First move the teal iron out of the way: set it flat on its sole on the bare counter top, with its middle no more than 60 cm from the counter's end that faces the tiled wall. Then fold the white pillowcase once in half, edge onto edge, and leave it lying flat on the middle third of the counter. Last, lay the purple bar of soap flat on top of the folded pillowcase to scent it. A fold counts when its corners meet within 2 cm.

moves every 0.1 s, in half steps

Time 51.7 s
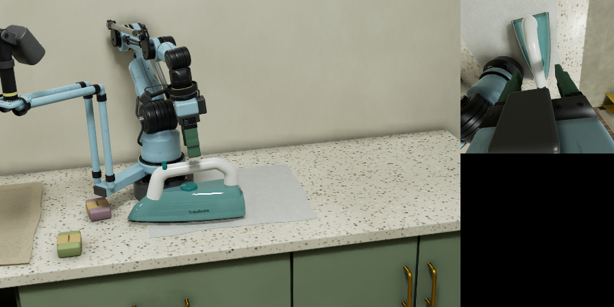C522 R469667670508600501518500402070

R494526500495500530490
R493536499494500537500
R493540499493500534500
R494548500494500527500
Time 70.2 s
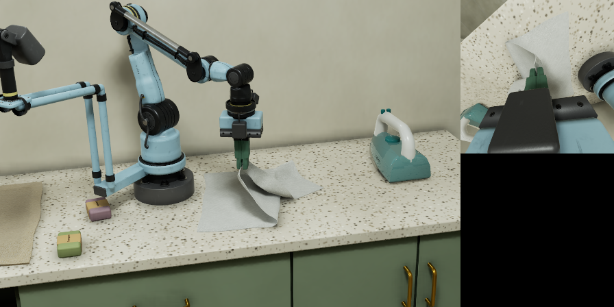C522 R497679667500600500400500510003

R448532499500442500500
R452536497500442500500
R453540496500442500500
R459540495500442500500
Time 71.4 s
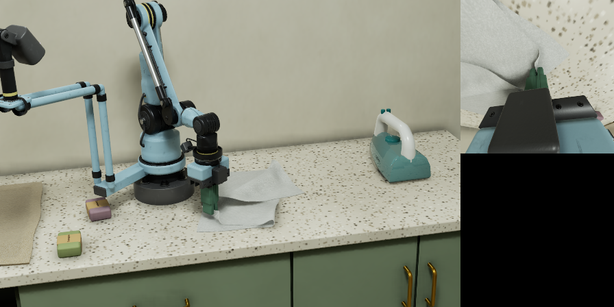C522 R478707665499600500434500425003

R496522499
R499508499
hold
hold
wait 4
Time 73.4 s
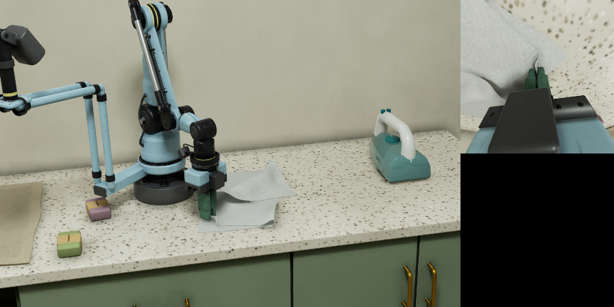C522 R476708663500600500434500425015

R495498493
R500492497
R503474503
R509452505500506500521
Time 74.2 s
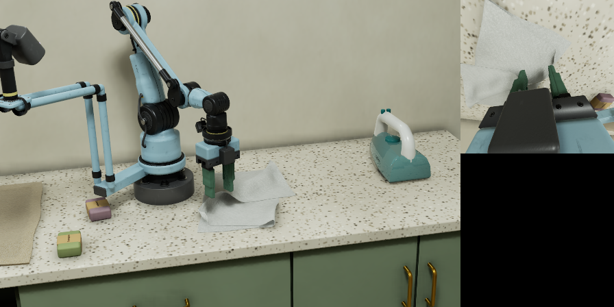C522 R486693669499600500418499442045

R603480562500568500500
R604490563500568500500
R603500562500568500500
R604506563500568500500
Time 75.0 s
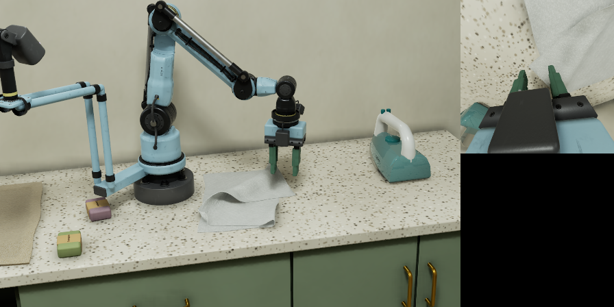C522 R526695693497600500404497529045

R540544525500526500500
R519536512501512499500
R506522502
hold
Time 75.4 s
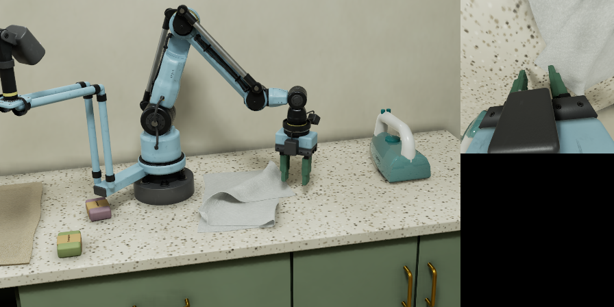C522 R532702697497600501409497541045

R500500500500500500500
hold
hold
R497508497500502500496
R491520495501504501500
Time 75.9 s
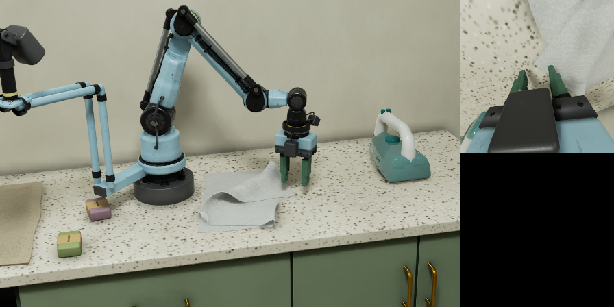C522 R531703696497600501409497542045

R488528492500508503500
R487528491500510503500
R490524494
R494518498501504501500
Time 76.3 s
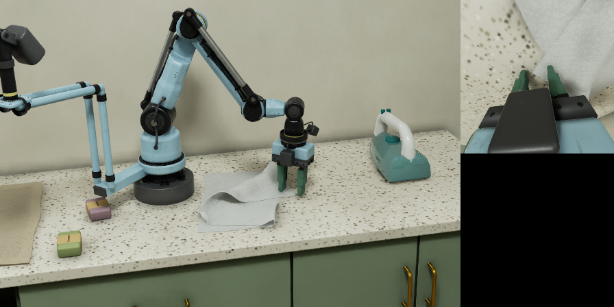C522 R529709695496600502412495547041

R497514500
R500508500500500500500
R500506500
hold
hold
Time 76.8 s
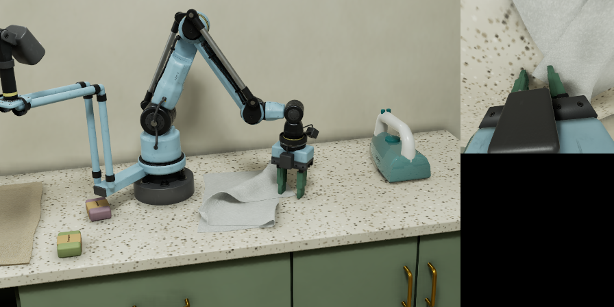C522 R529710695496600502412496547041

hold
R499502501500500500492
R496502502
R493502505501500501483
R492502506
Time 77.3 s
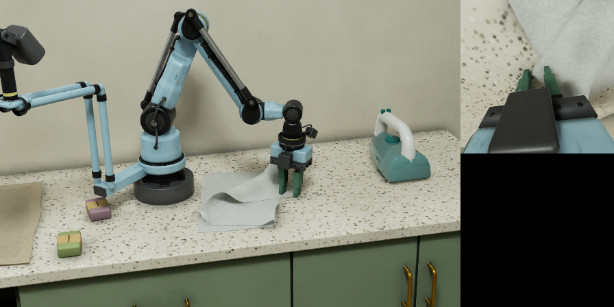C522 R528710695495600502412495547025

R493502505500500500490
R492504503500500500490
R492504503500500500491
R490504505
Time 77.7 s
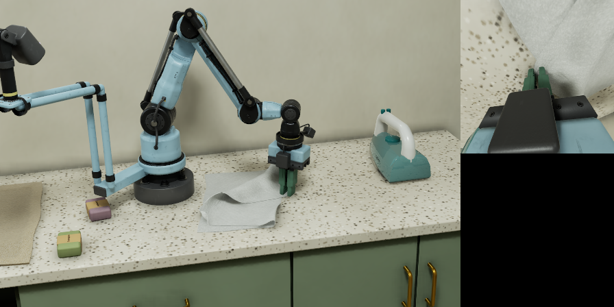C522 R526710696495600502412495547010

R492504506500500500495
R490504505500500500495
R495504503
hold
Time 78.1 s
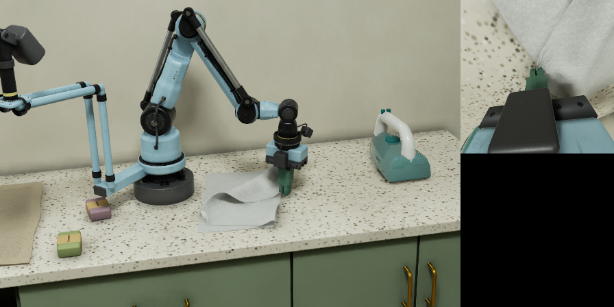C522 R525710697495600502412495547002

hold
R499504501
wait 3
R496478502
R492452506
R482432511500500503500
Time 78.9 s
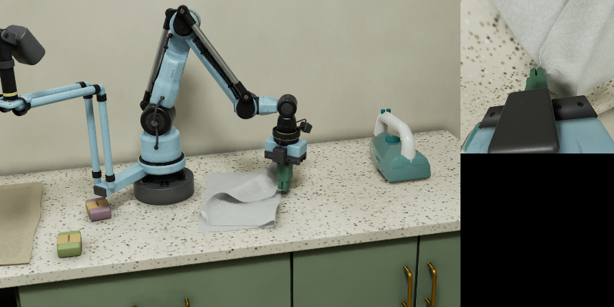C522 R524704698495600502412495547002

R471424517499500507500
R455420527499504510500
R440420537498510514500
R423432547497514519500
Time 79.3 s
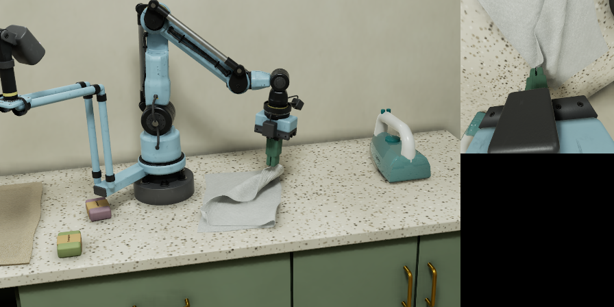C522 R516689703489599502414490550002

R414446552497516521500
R407468556497516521500
R404486559497516521500
R406512558497516516500
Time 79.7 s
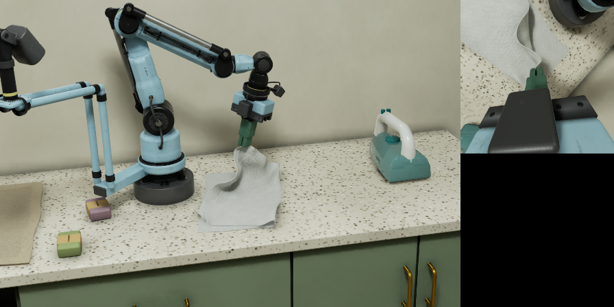C522 R497682714475597501422480559002

R411532555496516510500
R423554547496516502500
R436568539497516497500
R458570527498512493500
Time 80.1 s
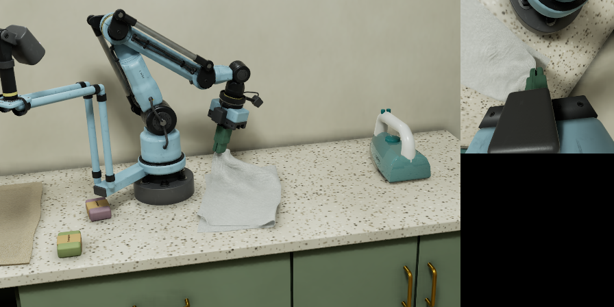C522 R481692723473596500430480568002

R474562517498508493500
R488550508500504494500
R493540505501502496500
R496522502
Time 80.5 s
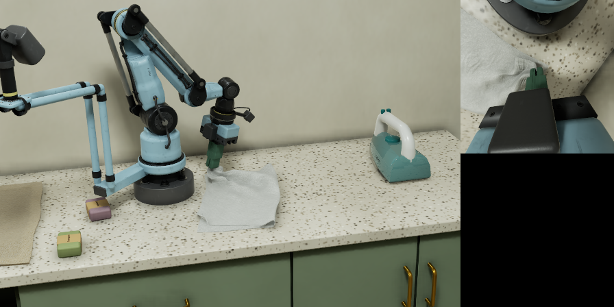C522 R478703726477597501431483571002

R499508501
hold
hold
hold
R499508501
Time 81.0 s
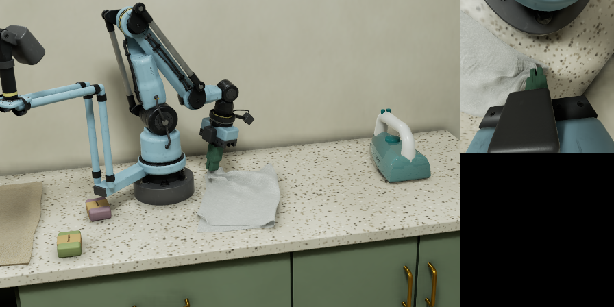C522 R477704726477597501431483571002

R498518506
R496520507
R496516507499500499510
R493510507
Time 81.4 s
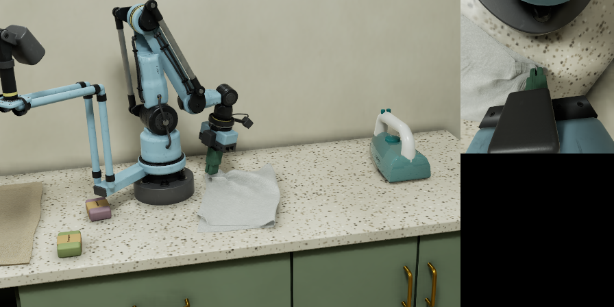C522 R477707727478597501431484571002

R492502509500500500522
R491498508
R492498506
R496496504
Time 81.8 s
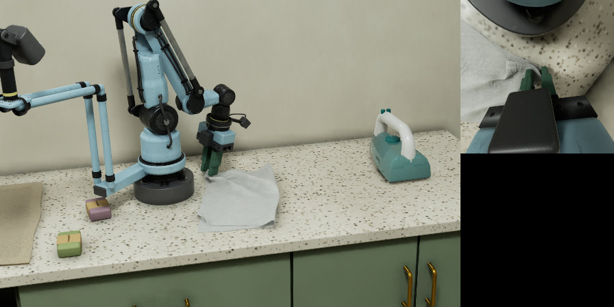C522 R475707728478598501431484571024

R499492501501502501540
R499478501501502501540
R499462501501500501534
R497458503501500501500
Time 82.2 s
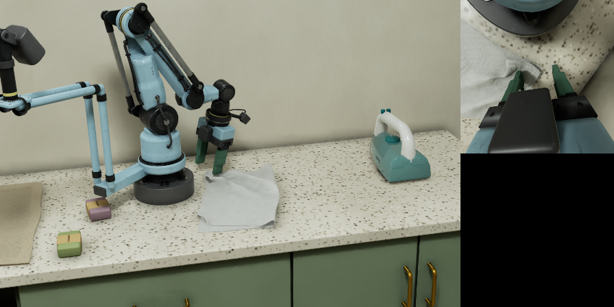C522 R475703729477597502432483571067

R499466501504500504500
R500480500
hold
hold
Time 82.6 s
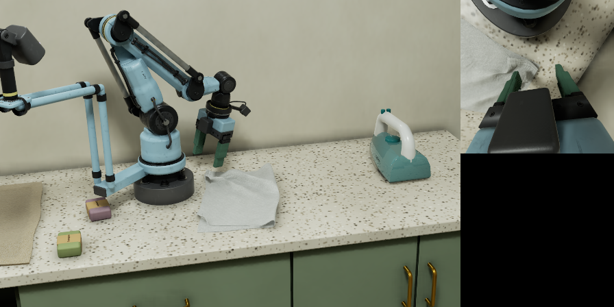C522 R475698729475597504432480571072

hold
R525496487502486494479
R548492470505470488500
R568488448506454484500
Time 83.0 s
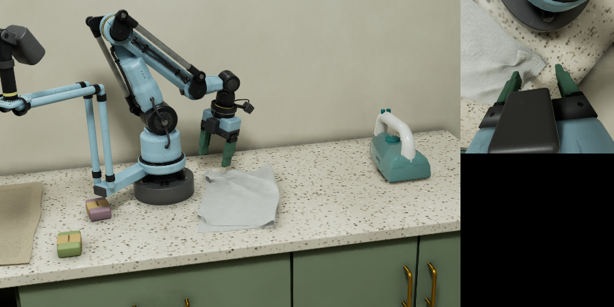C522 R481697725480598503422482560072

R575486428506442481500
R566488408507434480500
R545494395505432480500
R525500388502434483500
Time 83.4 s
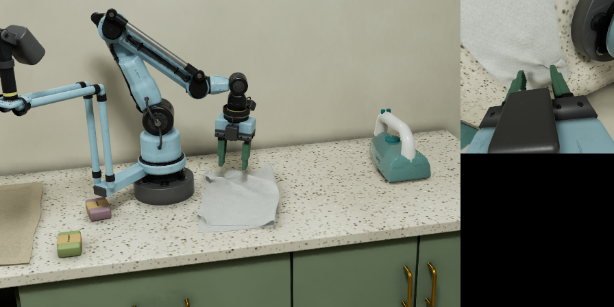C522 R493695706492600502402492519051

R509502385499436486500
R488504387499436489500
R473506393500438492500
R456508396497438495500
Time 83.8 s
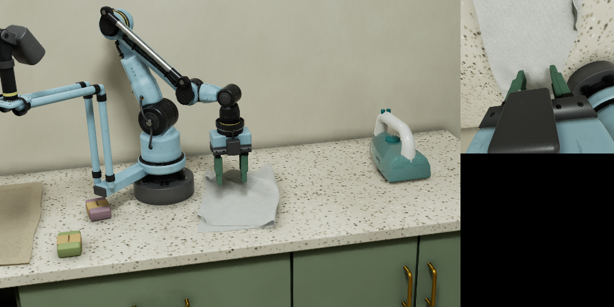C522 R490696683499600501403499475051

R440510401497438497500
R431512409497442500500
R432514418499450501500
R441516431499462501500
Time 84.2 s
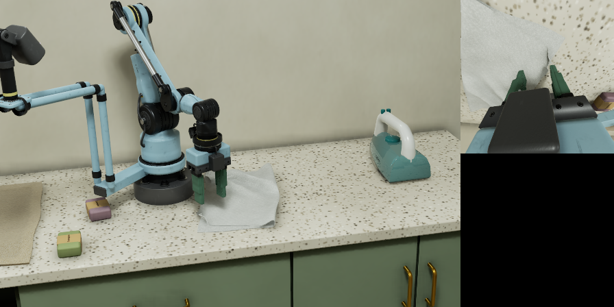C522 R477698665500600500419500441051

R458516451499478501500
R476514470499490501500
R489508485
hold
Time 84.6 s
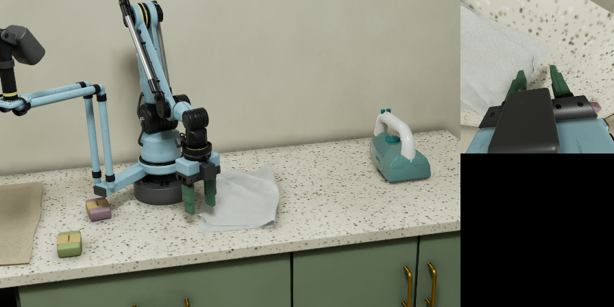C522 R472701660499600500424500435051

hold
R499502501500500500476
R500512500500506500500
R499524499499514501500
R499530499497520500500
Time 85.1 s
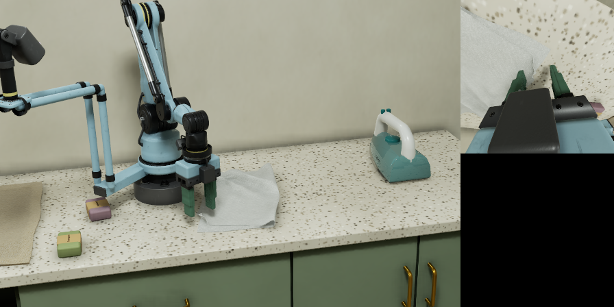C522 R472703660499600499421499439051

R499528499499520499500
R499520499500512500500
R500514500
R499510501
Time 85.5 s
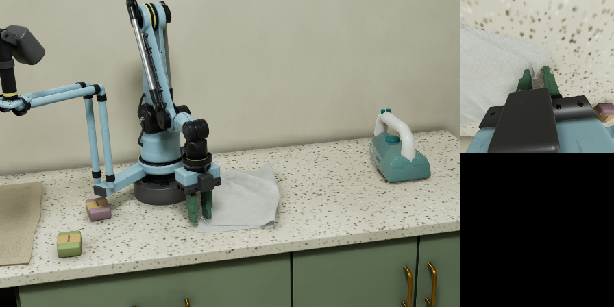C522 R472708660499600499416499446027

R500506500
R500504500
R500504500
R500504500
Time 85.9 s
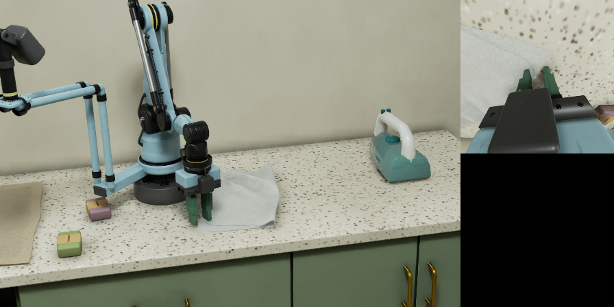C522 R472709660499600499416499446027

R500504500500502500491
R503502503
R504502504500500500482
R507500504
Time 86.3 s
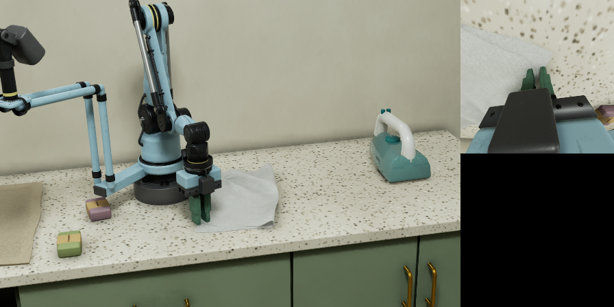C522 R472709660499600499416499447009

R507500504500500500495
R509502505
R509504505
hold
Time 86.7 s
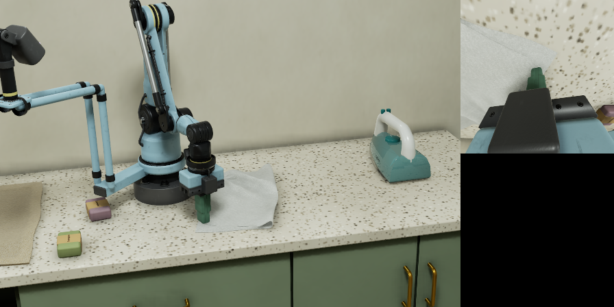C522 R474709661499600499415498447000

hold
hold
R500480500500500500540
R500460500500500500540
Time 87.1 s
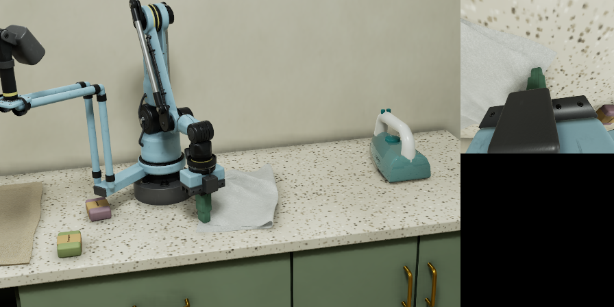C522 R474708661499600499416498447000

R499454501500500500540
R499460501500500500540
R500478500500500500540
R500492500499500499540
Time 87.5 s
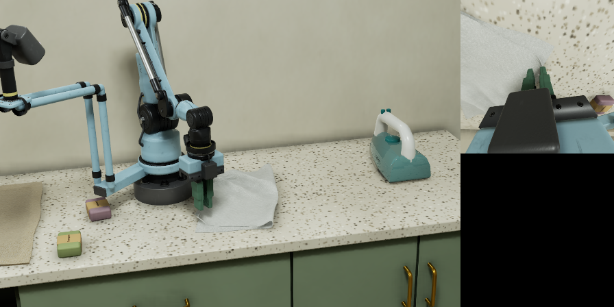C522 R474700661499600499416498447021

R500500500499500499539
R500500500
hold
hold
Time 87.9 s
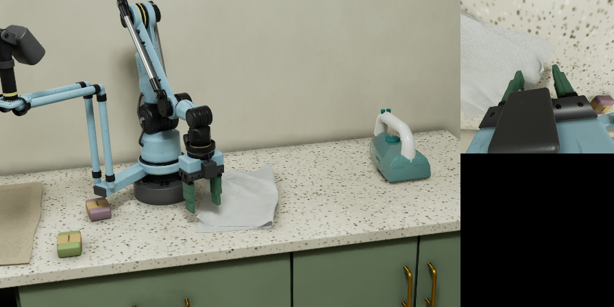C522 R474700661499600499416499447060

hold
R496508499501500501488
R488522492503500500500
R482530490
R481530488
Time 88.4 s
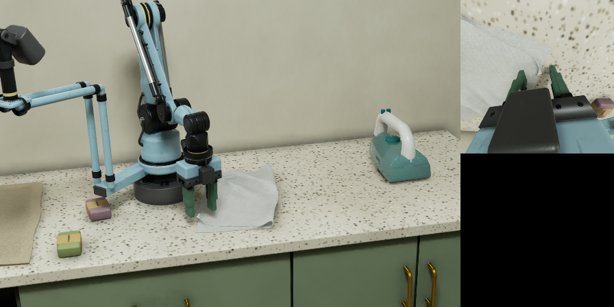C522 R472704660499600500416499447048

R485526492
R491522495
R497514500
R500508500
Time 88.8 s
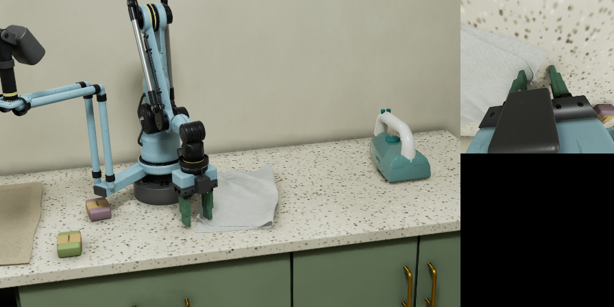C522 R470708659499600500416499447048

R500504500
R500504500
R500504500
R500504500
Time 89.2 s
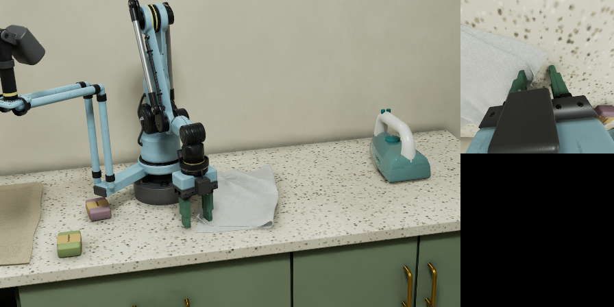C522 R470709659499600500416499447048

R501502501500500500491
R506502502
R509502505500500500481
R510500506
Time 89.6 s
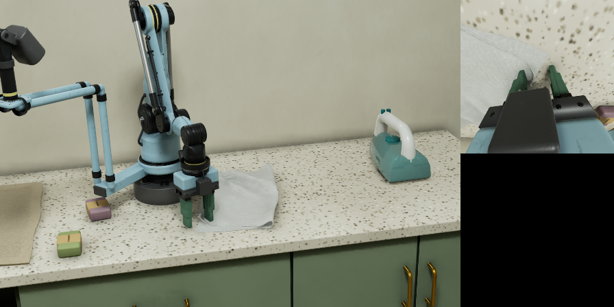C522 R471710659499600500416499446048

R510500506500500500472
R509502505
R509502505500500500485
R509500505
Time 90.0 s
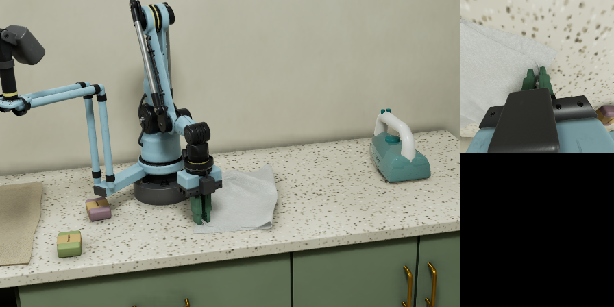C522 R473710661499600500416499446010

R509502505500500500495
R509502505500500500495
R509502505
hold
